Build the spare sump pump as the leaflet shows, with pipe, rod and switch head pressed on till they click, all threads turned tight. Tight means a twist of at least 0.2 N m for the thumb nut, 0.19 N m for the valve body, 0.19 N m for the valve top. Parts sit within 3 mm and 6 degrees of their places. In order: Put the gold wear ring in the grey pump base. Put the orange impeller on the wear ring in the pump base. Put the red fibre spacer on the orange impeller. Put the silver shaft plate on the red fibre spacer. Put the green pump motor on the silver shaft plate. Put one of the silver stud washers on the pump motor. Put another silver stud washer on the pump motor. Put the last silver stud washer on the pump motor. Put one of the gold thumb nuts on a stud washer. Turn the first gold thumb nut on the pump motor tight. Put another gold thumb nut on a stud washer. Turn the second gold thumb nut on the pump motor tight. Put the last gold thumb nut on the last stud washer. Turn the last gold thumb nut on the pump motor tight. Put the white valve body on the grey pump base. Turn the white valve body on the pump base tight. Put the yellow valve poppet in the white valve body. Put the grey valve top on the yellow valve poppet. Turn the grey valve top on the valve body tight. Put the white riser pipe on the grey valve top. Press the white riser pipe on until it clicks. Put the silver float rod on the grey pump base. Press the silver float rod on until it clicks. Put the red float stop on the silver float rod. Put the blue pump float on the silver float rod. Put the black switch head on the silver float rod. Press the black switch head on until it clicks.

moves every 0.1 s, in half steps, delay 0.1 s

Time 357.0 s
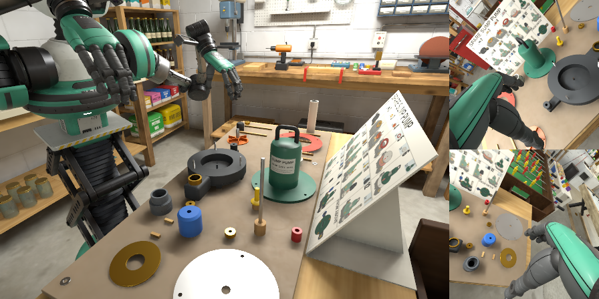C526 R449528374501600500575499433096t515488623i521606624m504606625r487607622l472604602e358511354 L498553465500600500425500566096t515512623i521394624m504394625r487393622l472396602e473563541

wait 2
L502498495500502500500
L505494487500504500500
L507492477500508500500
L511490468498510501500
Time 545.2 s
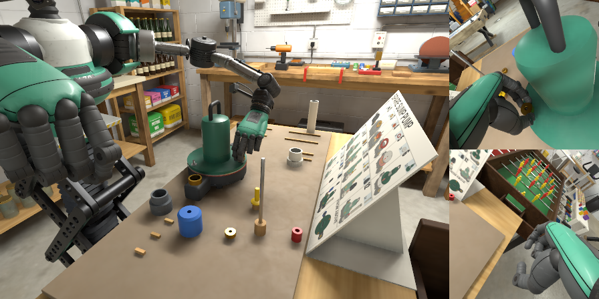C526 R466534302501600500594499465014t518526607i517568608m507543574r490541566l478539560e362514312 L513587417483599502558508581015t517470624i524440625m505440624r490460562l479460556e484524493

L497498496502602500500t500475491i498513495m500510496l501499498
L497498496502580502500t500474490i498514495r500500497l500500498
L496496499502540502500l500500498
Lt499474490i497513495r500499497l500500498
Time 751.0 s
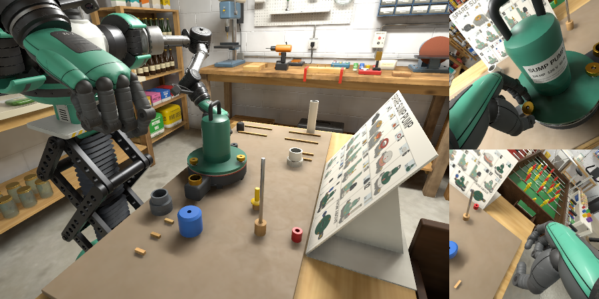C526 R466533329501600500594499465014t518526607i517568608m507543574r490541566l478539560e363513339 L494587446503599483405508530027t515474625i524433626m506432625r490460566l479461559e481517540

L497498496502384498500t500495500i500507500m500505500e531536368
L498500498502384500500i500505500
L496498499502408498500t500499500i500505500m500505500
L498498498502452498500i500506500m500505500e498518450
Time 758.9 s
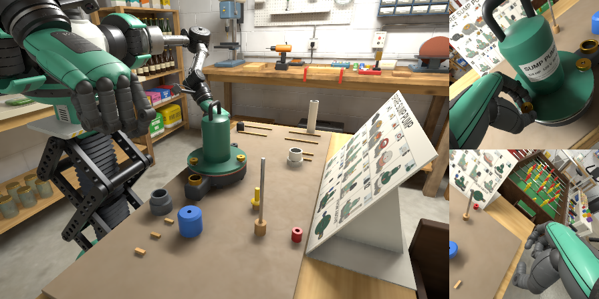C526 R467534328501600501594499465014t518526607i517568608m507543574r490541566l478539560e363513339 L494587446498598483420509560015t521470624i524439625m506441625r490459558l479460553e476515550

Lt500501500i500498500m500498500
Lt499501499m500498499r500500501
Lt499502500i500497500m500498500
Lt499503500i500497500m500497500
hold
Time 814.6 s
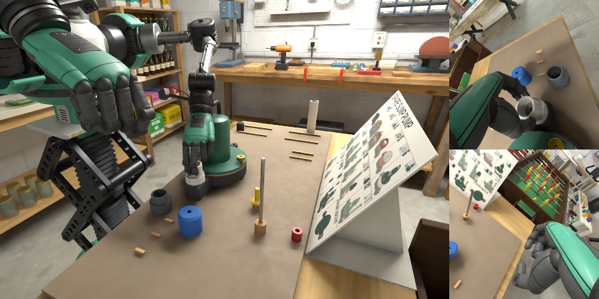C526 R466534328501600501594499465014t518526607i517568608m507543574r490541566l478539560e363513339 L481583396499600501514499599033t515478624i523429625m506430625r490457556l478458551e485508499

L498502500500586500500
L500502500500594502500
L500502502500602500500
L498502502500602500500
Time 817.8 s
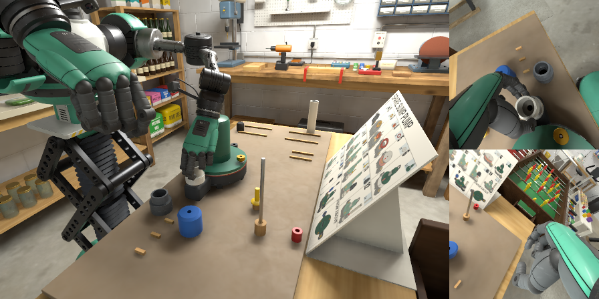C526 R466533329501600501594499465014t518526607i517568608m507543574r490541566l478539560e363513339 L481583396494596529539476589040t515480624i524426625m507424626r490459566l478461560e479521481

L494500501500614500500t501476494i499511498m499513496r500500497l501500497
L494498503500616500500t503465488i498518496m499517494
L495498505500616500500t502470490i499516496m499516495r500500497
L495498507502616498500t502468489i498517496m500517494r500500497l501500497
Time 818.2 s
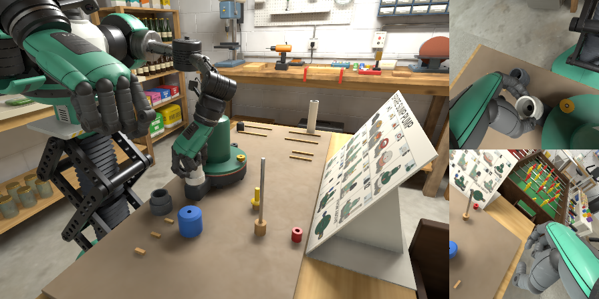C526 R467534328501600501594499465014t518526607i517568608m507543574r490541566l478539560e363513339 L480584396516596523593477530036t516477624i523427625m506426625r490460564l479461557e467522464

L495498507502616498500e443488446
L497498507502616498500i498516496r500500497
L499498508502616498500t502472491i499513497m500514495l500500498
L501498508502616498500t501488497i499506499m500506498r500500499l500500499
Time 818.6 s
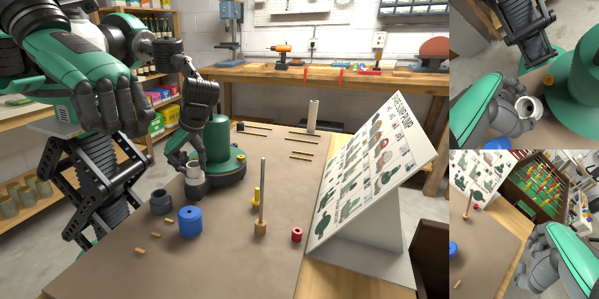C526 R467534328501600501594499465014t518526607i517568608m507543574r490541566l478539560e363513339 L480584396528596502583476449035t515478624i524428625m506427625r490460560l479461555e460520457

L503498508500610500500t500501500i500499500m500499500r500500501l500500501e530498524
L501498504500538500500t500501500e514510512
L500498498500446500500t500501500i500498500m500498500
L499500494500396500500t501501500i500498500m500497500r500500501
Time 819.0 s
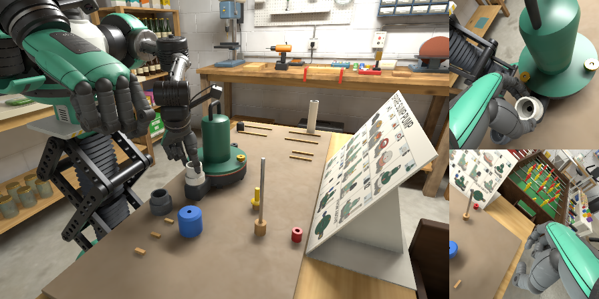C526 R466534328501600501594499465014t518526607i517568608m507543574r490541566l478539560e363514339 L480583397526596488551476417040t514481624i524427625m505426625r490460561l479461555e462521458

L499500494500384500500t501502500i500497500m500496500e484506488
L499500494500384500500i500499500
L501500496498386498500m500499500
L505500495498386498500t500502500m500502500r500500502l500500502e559510556
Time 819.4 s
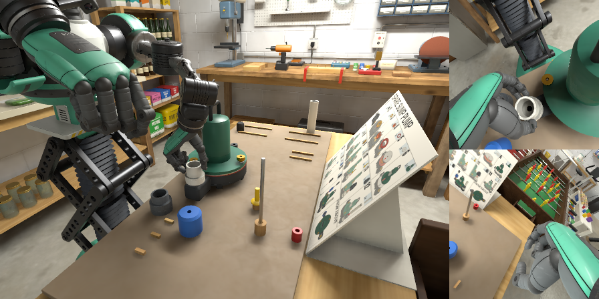C526 R466534328501600501594499465014t518526607i517568608m507543574r490541566l478539560e363513339 L480584396526596514596477484044t515482624i524424625m505422625r490460562l479461555e463523459

L507498495498386500500t500501500i500499500
L506500497498384500500m501501500r500500502l500500503
L504500499498384500500t500498500i500501500m501501500r500500503l500500503
L504498499496386501500t500495500i500504500m501504500
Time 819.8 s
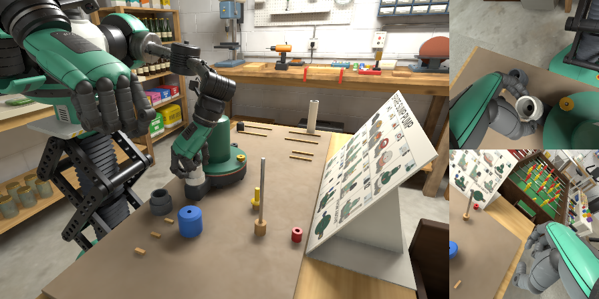C526 R467534328501600501594499465014t518526607i517568608m507543574r490541566l478539560e363513339 L481584396507595529574475562045t515483624i524424625m506424625r490460564l479461558e475526476

L504498501496392501500t500495500e543498583
L500498502498462500500t500495500i500504500m500504500
L496498501500552500500t501497500i500501500m500501500
L492500499502602500500t502485497i499508499m499508498r500499498l500500498
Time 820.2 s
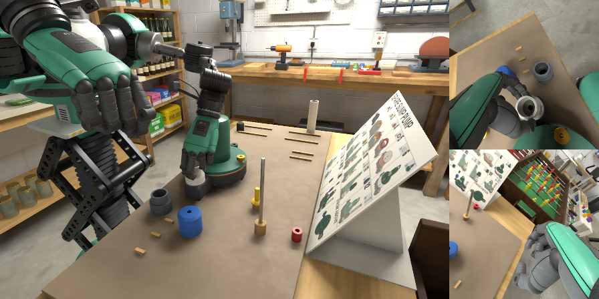C526 R467533329501600500594499465014t518526607i517568608m507543574r490541566l478539560e363513339 L481583396494596528539476589039t515480625i524426625m506426625r490460566l479461560e478526482

L492500501502616500500t502472492i498515497m499514496r500500497l501500497
L492500503500618500500t503466488i498518495m499517494
L493500505500616500500r500500497l501499497
L495498507502616500500t503465487i498518495m500518494r500500497
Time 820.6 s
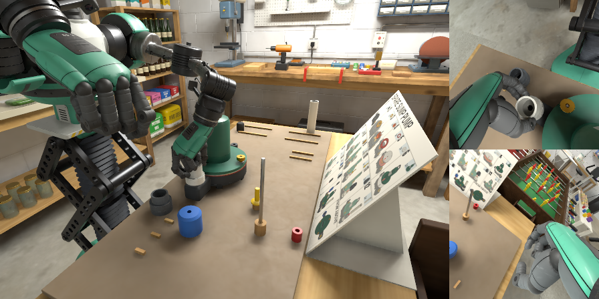C526 R467534328501600501594499465014t518526607i517568608m507543574r490541566l478539560e363513339 L480584396517596523593477529035t515478624i524428625m505427625r491460563l479461557e467525464

L497498507502616498500l500500498
L499498508502616498500r500500497l500500498e472484474
L501498508502616498500e497484496
L503498508500616498500r499500497l500499498e520486513
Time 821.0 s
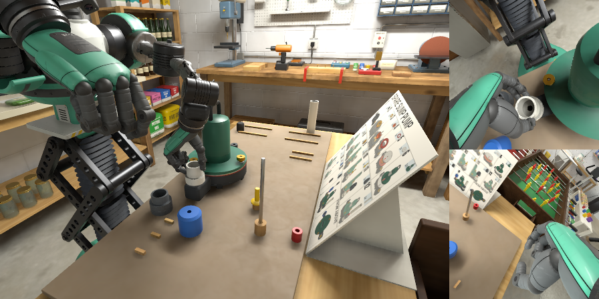C526 R466534328501600501594499465014t518526607i517568608m507543574r490541566l478539560e363513339 L480584396528596502582476448035t514478624i523428625m505427625r491460560l479460554e460522457

L503498508500612498500e532484525
L503498506500576498500
L503498504500530500500r500499499l500499498
L502498502500504500500
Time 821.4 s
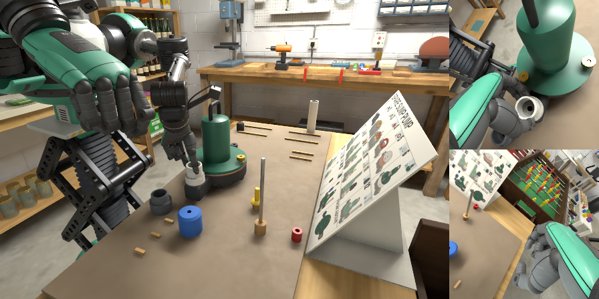C526 R466534328501600501594499465014t518526607i517568608m507543574r490541566l478539560e363513339 L480584397524596483532476408035t514478624i523428625m505428625r490460558l478459552e464520461

hold
Lt504470491i499515497m501515495r500499499
Lt501487497i499506499m500506498
Lt500501500i500499500m500499500r500501500
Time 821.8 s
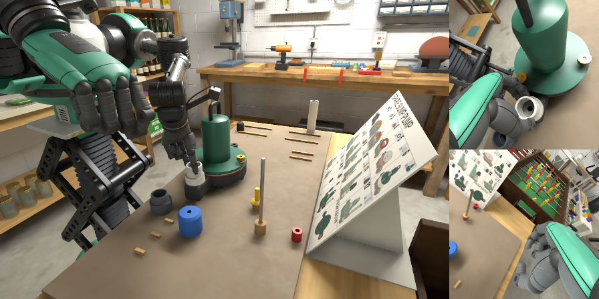C526 R466534328501600501594499465014t518526607i517568608m507543574r490541566l478539560e363513339 L480584397523596484532477408035t514478624i524428625m506428625r490459557l478458551e464520460

Lt500501500r500501501l500500501
Lt500501500i500498500m500498500
Lt501501500i500498500m500498500
Lt501504500i500495500m500495500
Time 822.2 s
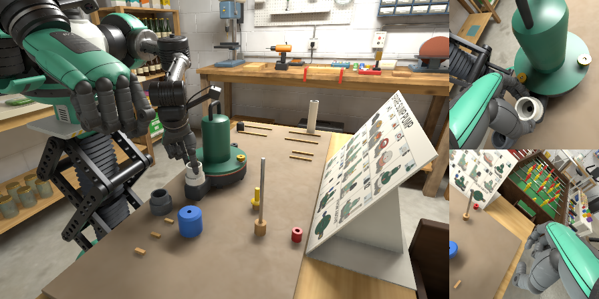C526 R466534328501600501594499465014t518526607i517568608m507543574r490541566l478539560e363513339 L480584397524596483532476408040t513481624i523427625m505426625r490459557l478458552e464520461

Lt502504500i500496500r500500503l500500502
L500498500500496500500t502502500i500499500m501498500l501502505
L498500498500462500500t501500500m501501500r500499505l500501503
L495502497500416500500i500501500r500500505l500501502
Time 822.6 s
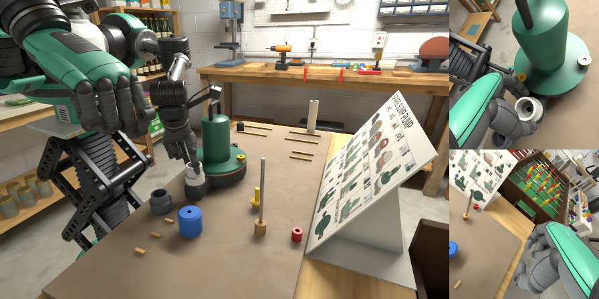C526 R467534328501600501594499465014t518526607i517568608m507543574r490541566l478539560e363513339 L480583397525596484537476410047t515485624i523423625m506422625r490460560l478460555e463520460

L497502494500390500500t500499500l500500502
L497500494500386500500r500501503
L499500496498386500500r500500502
L503500495498386498500l500500502e542504534
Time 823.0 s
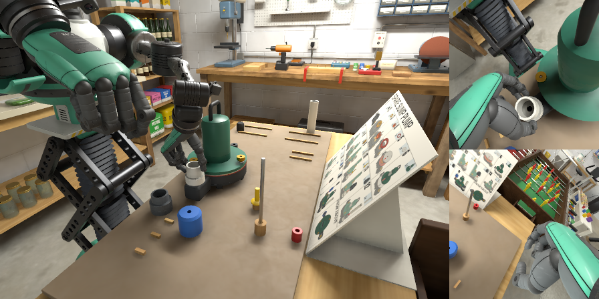C526 R466534328501600501594499465014t518526607i517568608m507543574r490541566l478539560e363513339 L480584396528596507590477464045t515484624i523424625m506423625r490460565l478460557e460523457

L506500497498384500500
L506500497498384500500
L506500497498386500500l501501501
L506498499498386500500t500498500i500501500m500501500e560508588
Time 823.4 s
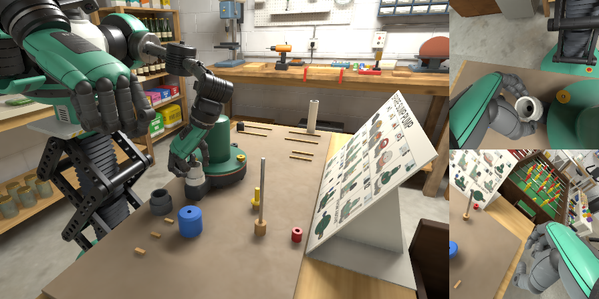C526 R467534328501600501594499465014t518526607i517568608m507543574r490541566l478539560e363513339 L480584396513596527586476545045t515484624i523424625m506423625r490460566l478460559e472526471

L504498501498384500500t500495500i500505500m500505500
L504498501498392500500t500495500
L500500502498464500500t500495500i500504500m500505500
L496500501500554500500i500501500m500501500
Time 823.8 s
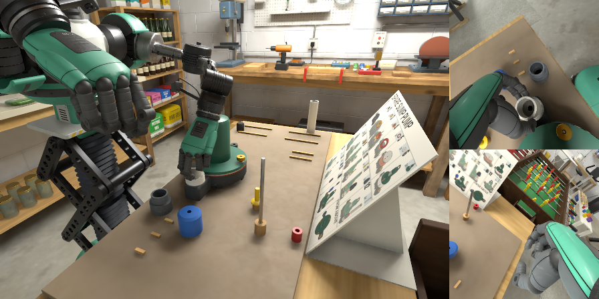C526 R466534329501600501594499465014t518526607i517568608m507543574r490541566l478539560e363513339 L481583396491596528530476592039t514480624i524426625m506426625r490460566l479461560e480527485

L492502501502602500500t502484496i499509498m500508497r500500498l500500498
L492500501502614500500t503472491i498515496m500514495r500500497e451486416
L493500505500616500500t502474493i499514497m500513496l501500497e444482413
L493498507500618500500i499512497r500500497e437482420
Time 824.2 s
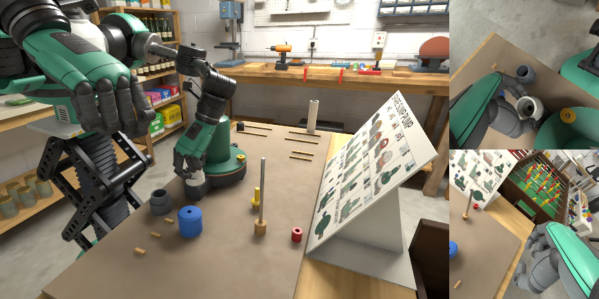C526 R467534328501600501594499465014t518526607i517568608m507543574r490541566l478539560e363513339 L481584396512596527584476549036t515478624i523428625m506427625r490460564l479461558e470525468

L495498507502616500500t503474492i499513497r500500497l501499497e435484429
L497498507502616498500t505470490i498514497m500515495
L497498509500616498500t506467488i498516496m500516494r500500497l500500498
L499498508500616498500t505471491i498513497m500514495l500500498
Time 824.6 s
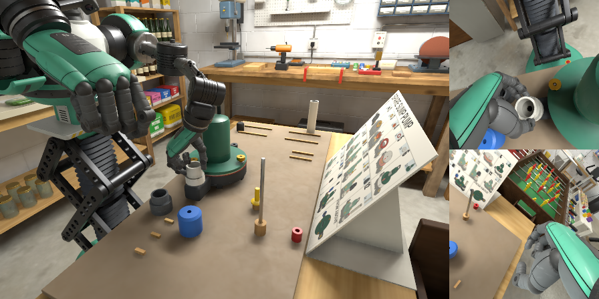C526 R466534328501600501594499465014t518526607i517568608m507543574r490541566l478539560e363514339 L480584396527596508592477467035t514478624i524428625m506427625r490460561l479460555e461523457

L501498508502616498500t502488498i500506499m500506499r500500499l500500499e509484509
L503498508502608498500t500501500i501500500m499500500r500500502l500500501e521478519
L503498504500536500500t499501500i500499500m500499500r500500502
L500500500500446500500t499502500i500498500m500498500
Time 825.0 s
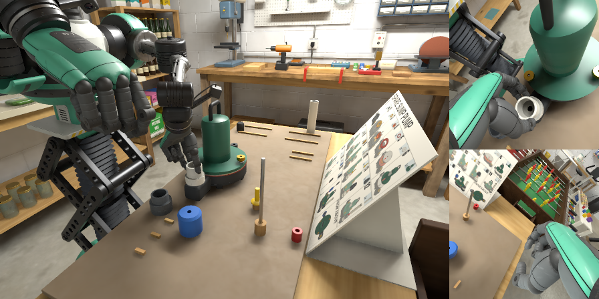C526 R466533328501600501594499465014t518526607i517568608m507543574r490541566l478539560e363513339 L480584397526596486542476413038t514480624i524427625m506427625r491460560l479460554e463520459

L497500494500398500500t500501500i500497500m500497500
L499500494500384500500t501502500i500497500m500497500
L499502494498384500500i500499500
L501500496498384500500e539506533
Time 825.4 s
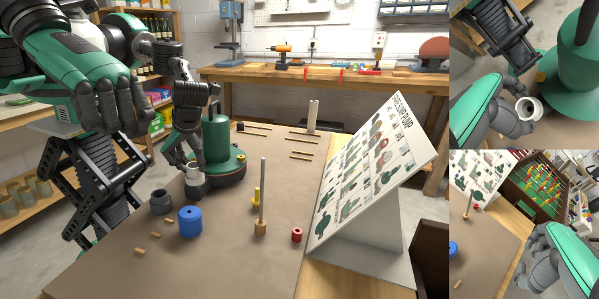C526 R466534328501600501594499465014t518526607i517568608m507543574r490541566l478539560e363513339 L480584397528596508590476464043t513483624i524424625m506423625r491460561l479460555e460523457

L505500495498384500500t501501500r500500502l500500502
L505500495498386500500i500499500
L506500497498386500500t502500500e567516585
L506498499498384500500t501498500i500501500m500502500r499500504l500500503
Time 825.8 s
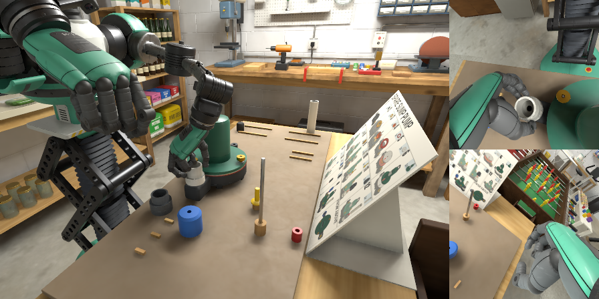C526 R467534328501600501594499465014t518526607i517568608m507543574r490541566l478539560e363513339 L480584396513595527586476545045t514484624i524424625m506423625r491460563l479460556e472526471

L504498499498384500500t501495500i500505500m500505500
L504498501496392501500e543498583
L500498502498462500500t500495500i500504500m500505500
L496498501500552500500i499501500m500502499
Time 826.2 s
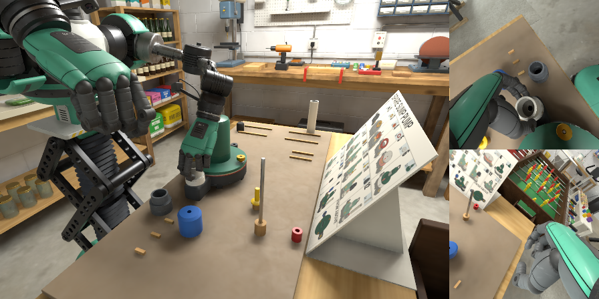C526 R467533328501600501594499465014t518526607i517568608m507543574r490541566l478539560e363513339 L481584396491596528530476592039t515480624i524427625m506425626r490460566l478461559e480526485

L492500499500604500500t501484496i498508498m500509497r500500498l501500499
L492500501500616500500t502471491i498515497m500515495r500500497l501500497
L492500503500616500500t503466488i498518496m500517494
L493498505502616500500r500500497
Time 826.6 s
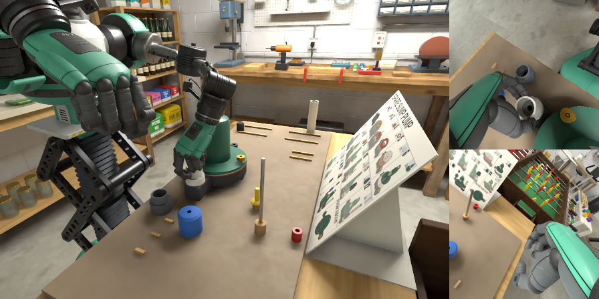C526 R467534328501600501594499465014t518526607i517568608m507543574r490541566l478539560e363513339 L481584396511596526584477549036t515478624i524428625m506427625r490460564l479460557e470526469

L493498507502616500500t503466488i498518495m500518494r500500497l501500498
L495498507502616498500l501499498e448480447
L497498507502618498500r500500497l500500498
L499498508502616498500t504465487l500500498
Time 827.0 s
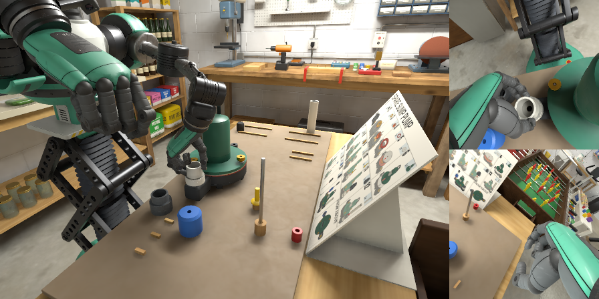C526 R467534328501600501594499465014t518526607i517568608m507543574r490541566l478539560e363513339 L480584397527596508592477468035t514478624i524429625m506427625r490460561l479460555e460523457

L501498508500616498500r500499497l500500498e520486513
L503498508500612498500e534480523
L501498506502576498500i498516496r500499498l500499498
L501498504502530500500
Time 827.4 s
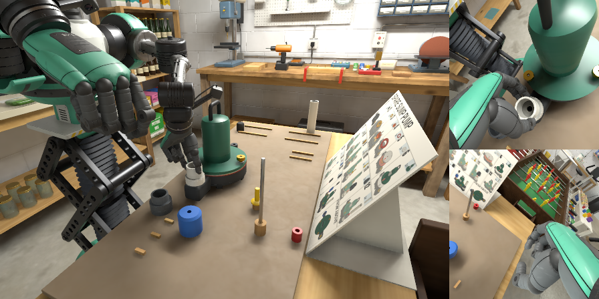C526 R466534328501600501594499465014t518526607i517568608m507543574r490541566l478539560e363513339 L480584397525596485538476411035t514479624i524430625m506428625r490459558l479460553e464520460

L500496502500506500500r500499498
hold
hold
Lt503469490i498514496m499515495r500499500l500499500
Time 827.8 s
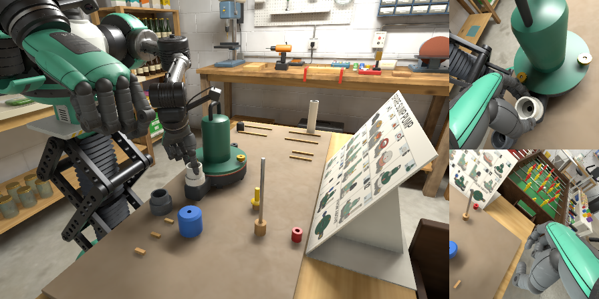C526 R467534328501600501594499465014t518526607i517568608m507543574r490541566l478539560e363513339 L480584397523596484532476408035t515479624i524429625m506428625r490458556l478459551e464520460

Lt501487498i499506499m500506499
Lt500501500i500499500m500499500r500501500l500501500
Lt500501500r500501500l500501500
Lt500501500i500498500m500498500
Lt500501500i500498500m500498500
Lt501503499i500495500m500496500
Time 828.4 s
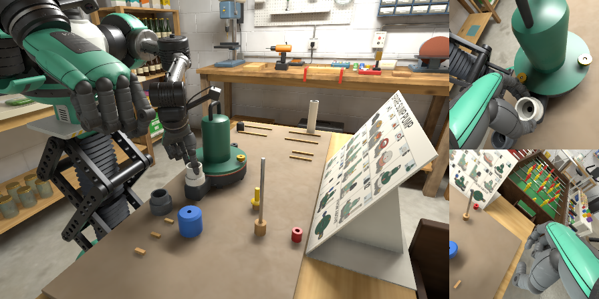C526 R467534328501600501594499465014t518526607i517568608m507543574r490541566l478539560e363513339 L480584397524596483532476408041t514482625i524427625m506425625r490459557l478459551e464520461

Lt501504499i500496500r500500503l501500501
Lt501502500m500499500r500501504l501501505
Lt500500501r500501507l501501504
L500500500500496500500t500498500
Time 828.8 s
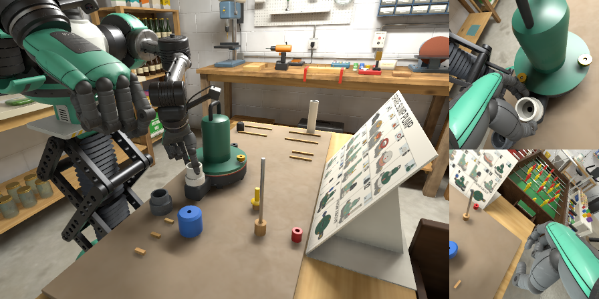C526 R466534328501600501594499465014t518526607i517568608m507543574r490541566l478539560e363513339 L480584397524596483532476409047t515485624i524423625m506423625r490460561l479460555e465520461

L498500498500460500500r500500504l500500502
L495502497500416500500t500499500
L495502495498392500500r500500502l500500502
L497500494498386500500l500500502
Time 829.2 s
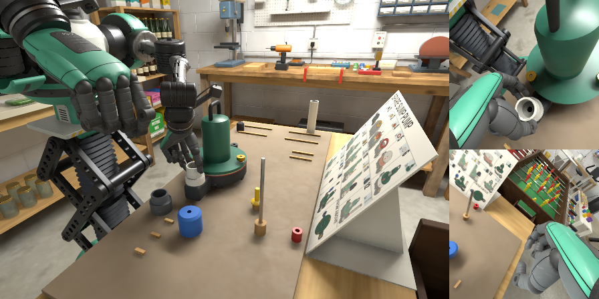C526 R466534328501600501594499465014t518526607i517568608m507543574r490541566l478539560e363513339 L480584397529596498574476437045t515484624i524423625m506423625r490460565l478460557e460522457

L501500496500386500500
L503500495500386500500e533504529
L503500495498384500500l500500501
L506500497498384500500
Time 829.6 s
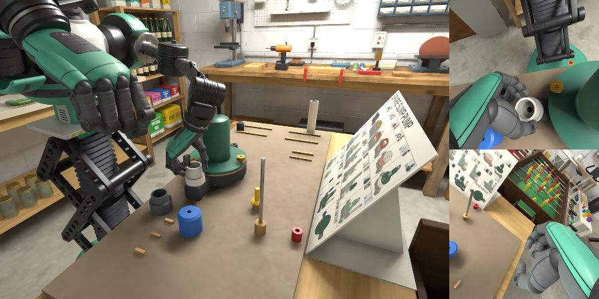C526 R466534328501600501594499465014t518526607i517568608m507543574r490541566l478539560e363514339 L480584396520596521596476516045t515484625i524423625m506423625r490460566l478460559e466524463

L506498499498386500500l501501501e565514581
L506498499498386500500t500498500i500502500m500502500
L504498499498384500500t500495500i500505500m500505500
L504500501498392500500t500495500m500505500e542498581
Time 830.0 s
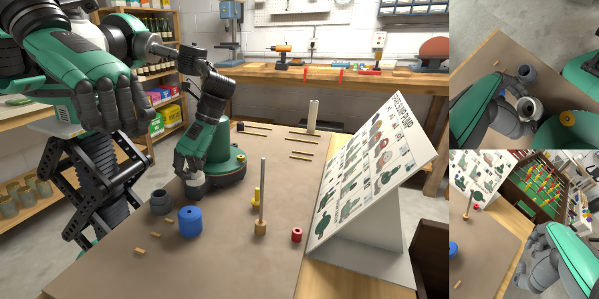C526 R467534328501600501594499465014t518526607i517568608m507543574r490541566l478539560e363513339 L481584396497595530550476583042t515482625i524425625m506425625r490460566l479461560e478527481

L500500502498464500500t500495500i500505500m500505500
L494500503500554500500t501497500i499501500m500502500
L492500501502602500500t502484496i499509498m500509497r500499498l500499498
L490500501502616500500t503472491i498515496m500515494r500500497l500500497
